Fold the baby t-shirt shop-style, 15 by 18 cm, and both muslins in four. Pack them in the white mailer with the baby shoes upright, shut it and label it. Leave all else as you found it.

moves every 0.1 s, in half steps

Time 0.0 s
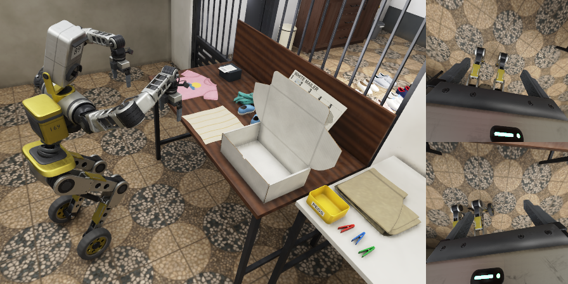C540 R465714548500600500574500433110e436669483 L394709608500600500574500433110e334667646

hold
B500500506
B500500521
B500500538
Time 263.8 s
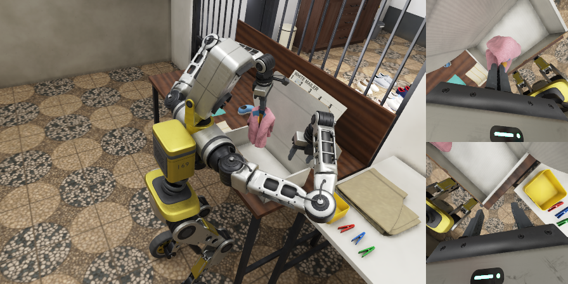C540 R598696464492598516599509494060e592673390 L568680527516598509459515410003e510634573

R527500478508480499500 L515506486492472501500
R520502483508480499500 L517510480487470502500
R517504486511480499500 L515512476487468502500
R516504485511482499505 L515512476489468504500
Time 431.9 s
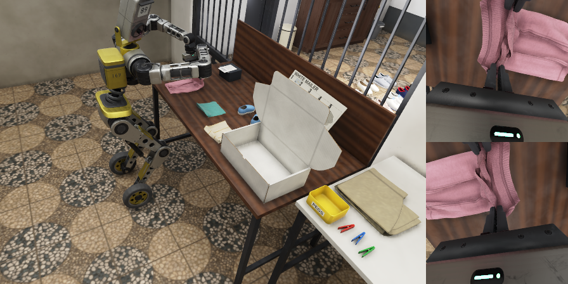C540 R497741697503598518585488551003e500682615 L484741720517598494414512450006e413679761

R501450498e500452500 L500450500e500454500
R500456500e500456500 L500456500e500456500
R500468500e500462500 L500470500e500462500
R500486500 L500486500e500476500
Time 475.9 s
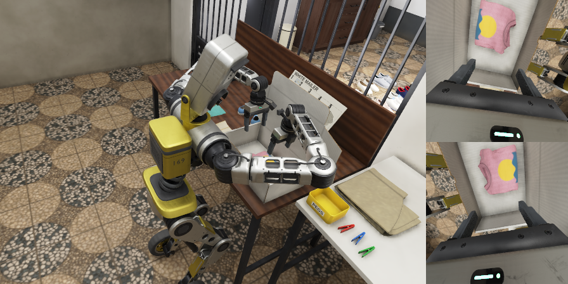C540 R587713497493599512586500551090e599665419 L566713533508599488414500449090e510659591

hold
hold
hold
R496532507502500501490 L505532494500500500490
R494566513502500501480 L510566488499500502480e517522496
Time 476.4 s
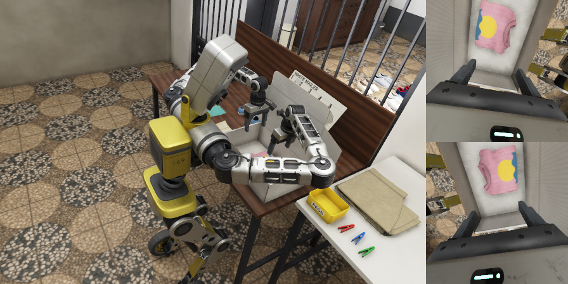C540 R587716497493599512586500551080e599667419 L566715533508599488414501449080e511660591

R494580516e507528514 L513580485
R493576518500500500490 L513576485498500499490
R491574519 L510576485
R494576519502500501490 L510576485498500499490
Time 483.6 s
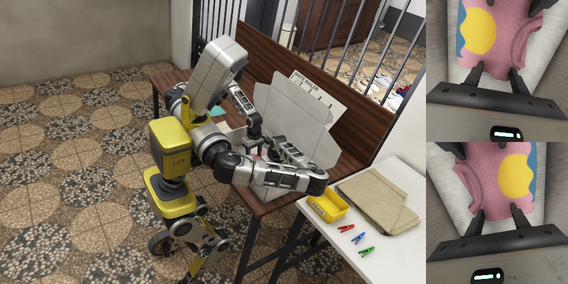C540 R585756504499598518585491551056e601684426 L571756527515598491414508449056e521679587

R500514500 L500512500
R501510498 L500510500
R501510498 L500512500
R500510500 L500512500
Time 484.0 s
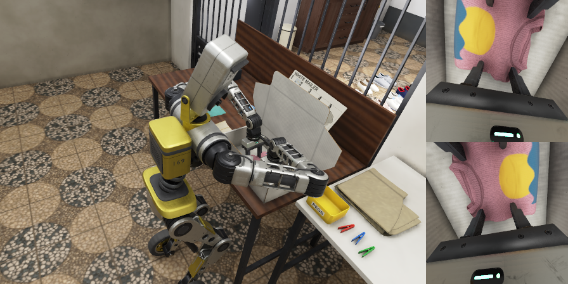C540 R585758504499598518585491551056e600686426 L571758527516598491414509449056e521680586

R500512500 L499512502
hold
R500510497499500502505 L499510502500500500505
L497510500
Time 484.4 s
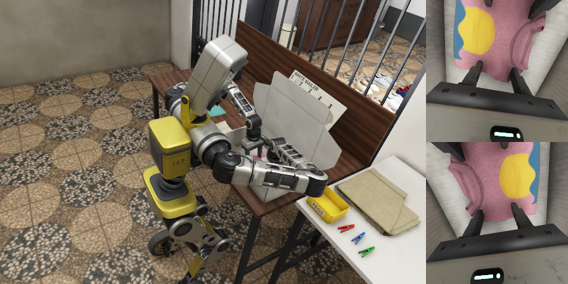C540 R585758504500598519585491551060e600686426 L571758527516598491414509449060e521680586

R495510496499500502505 L496510499500500503505
R494510495 L494510498
R494510495499500502506 L493510496500500503506
R492510493497500503500 L491510498
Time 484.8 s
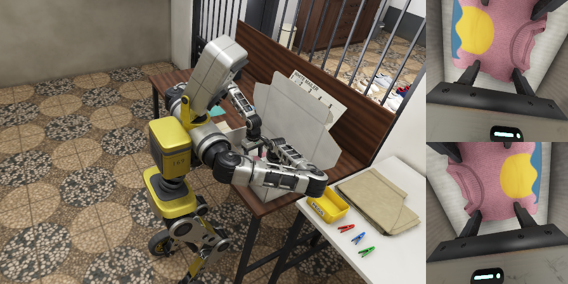C540 R584758504499598519585491551070e600686426 L571758527515598491414508449070e521680586

R492510493497500503505 L491510498499500502505
R492510493 L491510498
R492508493497500500506 L491510498500500503505
R492508493 L490510496
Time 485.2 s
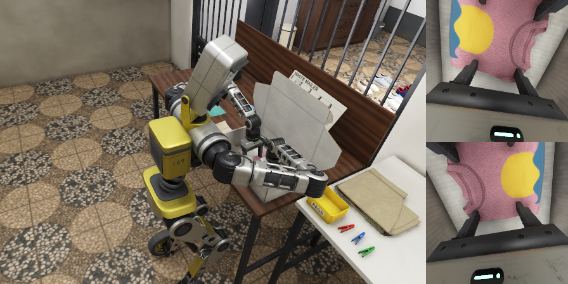C540 R583758503499598518585492551079e600686426 L570758527514598490414507449079e521680586

R491508495499500502505 L491510495502500501505
R491508495 L490510496
R492508493497500503506 L490510496499500502506
R492508493 L491510498
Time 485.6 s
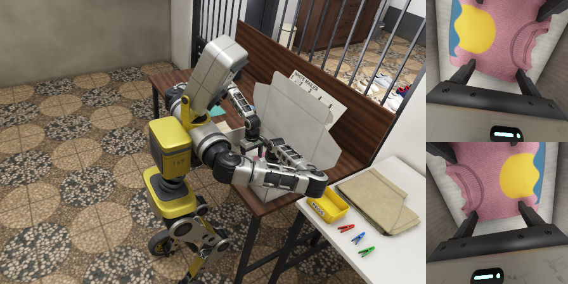C540 R582758503498598517586493551088e600686426 L569758526514598490414507449089e521681586

R492508493499500502506 L491510498500500503506
R492508493 L490510496
R494508495499500502500 L491510495
hold
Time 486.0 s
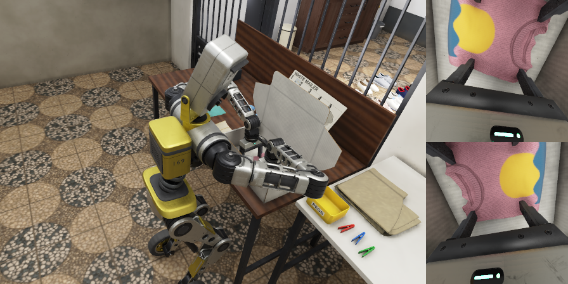C540 R582758502498598517586493551094e600686425 L568758525513599490414506449094e521681586

R495508496
hold
hold
hold
hold
hold
hold
L496510499500500500500
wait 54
R497504497 L496506499
R497500497 L496500499
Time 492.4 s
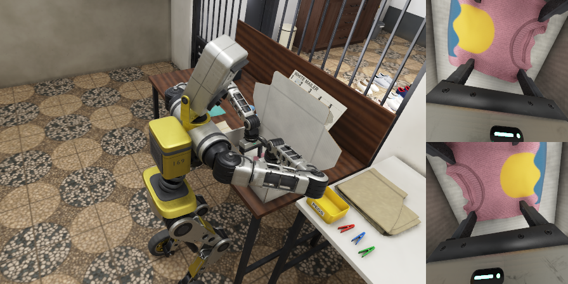C540 R581758502497599517586493551094e600686425 L567758525513599490414506449094e521681586

R498496499499500502500 L497496500
R498492499 L499494502
R500492500 L500492500499500502500
R499490502 L498490499
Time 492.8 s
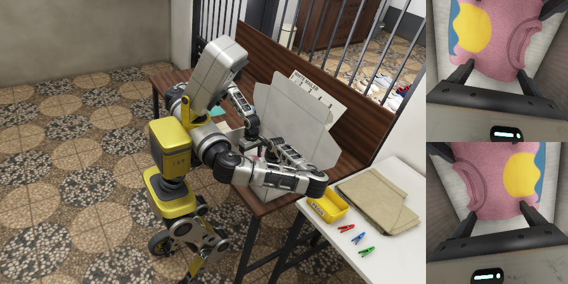C540 R581757502497599516586494551094e600686425 L567757525512599489414505449095e520680587

R500490500 L500490500
R500488500 L500488500e500488497
R500480500499500502500 L500478500e498482499
R500470500e500490503 L500470500499500502500e499480502
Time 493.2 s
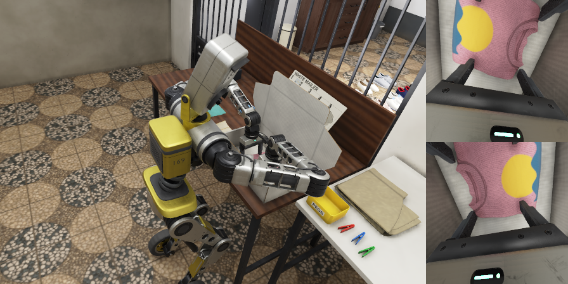C540 R581753502496599516586495551094e600683425 L567753525512599489414505449095e520677587

R500464500499500502500e501478498 L500466500
R503460497499500502500 L500460503499500502500
R508446494499500502500 L498446509497500503500
R511432491499500504497 L498430514499500504497
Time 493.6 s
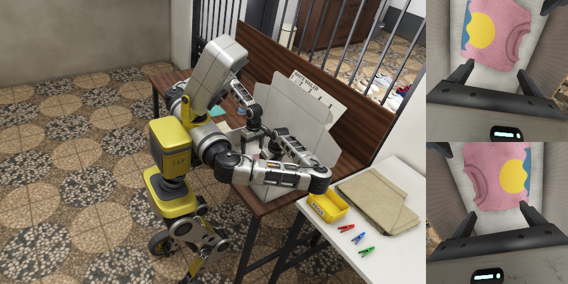C540 R582744501495599515586496551094e600678423 L567744526511599488414503449095e518673588

R512424489 L498424517
R515424489499500502500 L497424519
R515424489499500502500 L497426519499500502500
R515424489497500503500e494462489 L497426519e480464504
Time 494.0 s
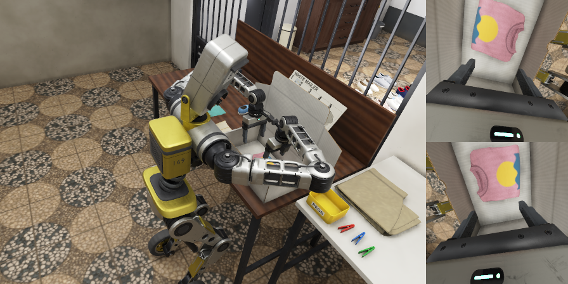C540 R585727499493599515586498551091e600672420 L566727530509599487414502448092e513665590

R515426489 L498424517499500502500e479460503
R513430491499500502500 L498428517497500503500
R508458494 L498458511
R504486498 L500488503
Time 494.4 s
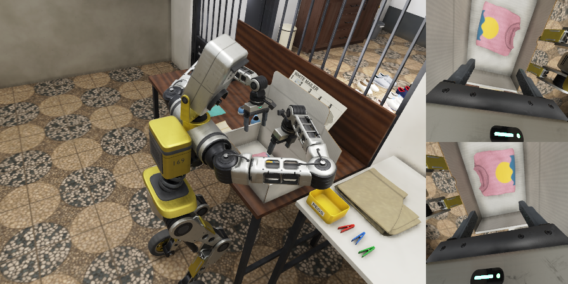C540 R587713497492599513586500551091e598665418 L565713533508599486414500449092e509659591

hold
hold
R501532511504500493500 L510532498505500494500
R503564521508500488500 L520562496508500488500
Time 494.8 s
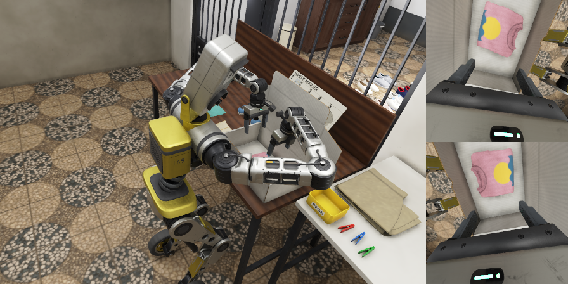C540 R588718498495599515586496551091e599666418 L567718533511599489414503449092e510660591

R506576524509500487500 L525574493507500485500
R506572524509500484500 L522572493509500484500
R504570522509500484500e504524514 L522572493509500484500e522522490
R506572524509500487503e504526517 L522572493509500484503
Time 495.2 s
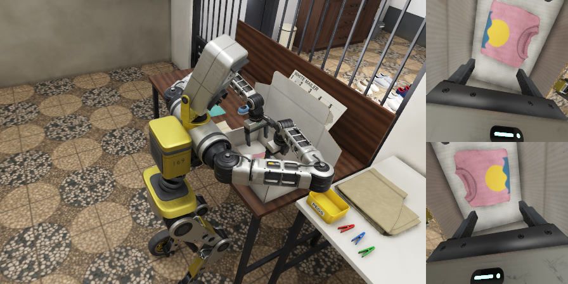C540 R589732503505598521585485551091e600673421 L572732532521598494415515449092e515666589

R506572524509500487500 L524570494510500485500
R504568522509500487500 L522566493509500487500
R502550513505500491500 L514552496
R500534503 L503536500
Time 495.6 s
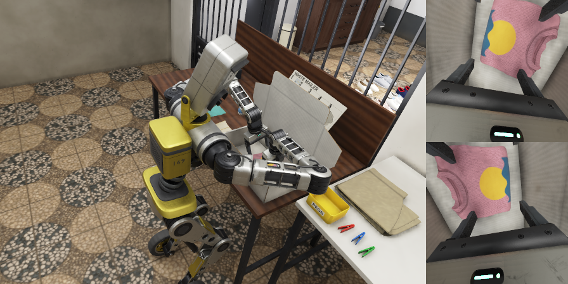C540 R590746507514596526583475550094e601679424 L576747530529596500417525450095e520672587

R500526500501500498500 L500526500
R500526500 L500524500
R501526498 L500526500
R498526499 L497526500
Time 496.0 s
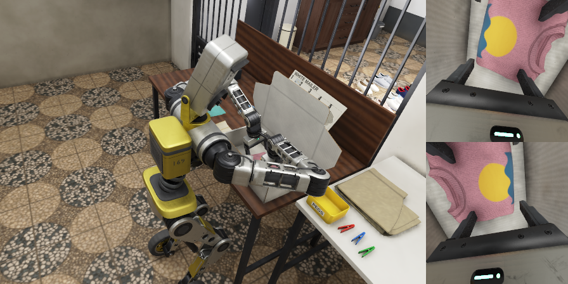C540 R590752507514595527583474550094e601683425 L576752530529596500417525450095e521676586

R494516498 L494516498
R491504495 L490506494
R488500492 L488500492
R487502491 L488500492
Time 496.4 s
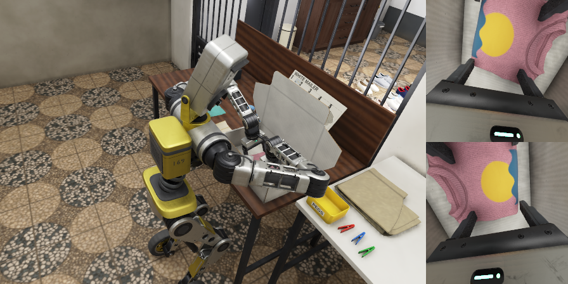C540 R588753506514595527583474550094e600684424 L574754529529596500417525450095e521677586

R488502492 L488500492
R488502492 L487502494
R488500492 L487502494e501494498
R488500492 L488500492
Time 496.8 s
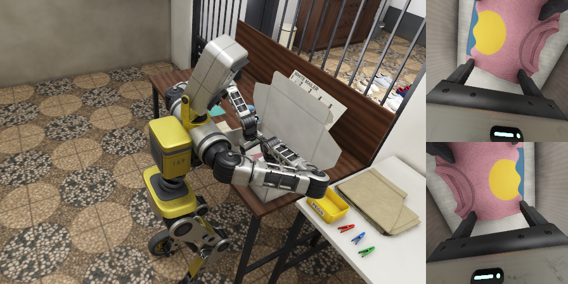C540 R585754504514595527583474550094e600684423 L571754528529596500417525450095e521677586

R488502492 L488500492
R487502494 L487502494
L493502496
R498500499 L498500499
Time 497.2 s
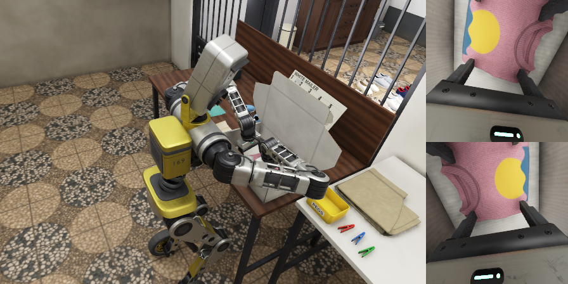C540 R583754503514595527583474550094e600685423 L569754526529596500417525450095e521677586

hold
R500500500
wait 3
R500498500 L498498499
hold
L500500500
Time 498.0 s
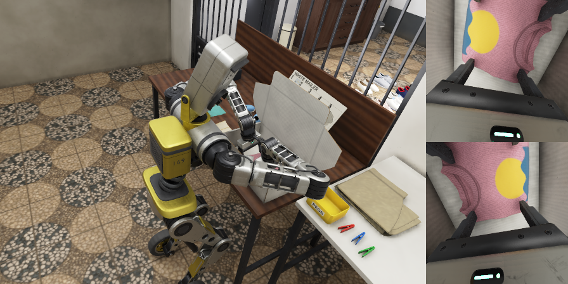C540 R583754503514595527583474550094e600685423 L569754526529596500417525450095e521677586

hold
hold
R506486502492500512500 L505486504494500510500
R509476505486500522500 L510476506486500522500
R511500509486500525500e503490518 L515500507485500524500
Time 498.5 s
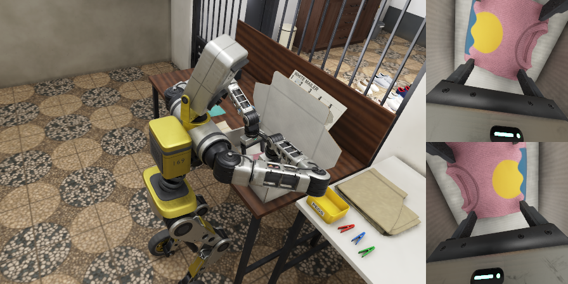C540 R584751504504598520585486551094e600682424 L571751527519598493415513449095e520675587

R513532509489500522500e502508523 L513530506489500519500
R509534505 L507534504494500510500
R503522503497500503500 L503524503497500503500
R500516500 L500516500
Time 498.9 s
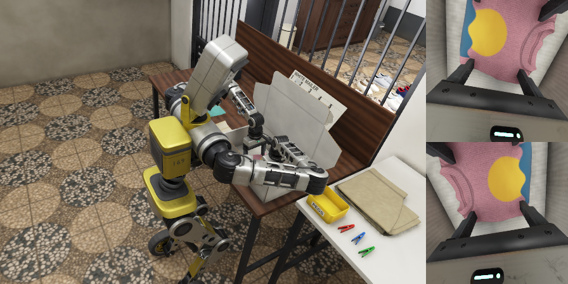C540 R586757505496599516586495551094e601684427 L572757528513599489414505449095e521679586

R502516501 L502516501
R509510505 L508510507
R516506509 L515506510
R522506511 L521508513
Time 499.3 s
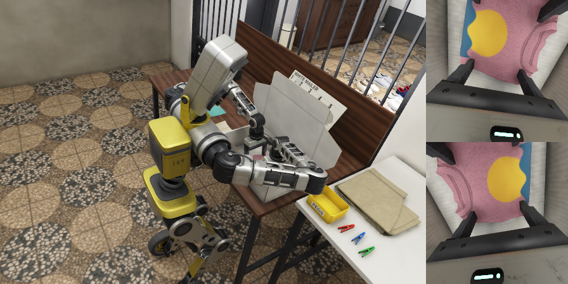C540 R588758506496599516586495551094e601685429 L574758529512599489414505449095e521681586

R522504511 L522506514500500500497
R522504511 L524506515501500498496
R522504511 L521504516
R515498507 L512498510503500500503
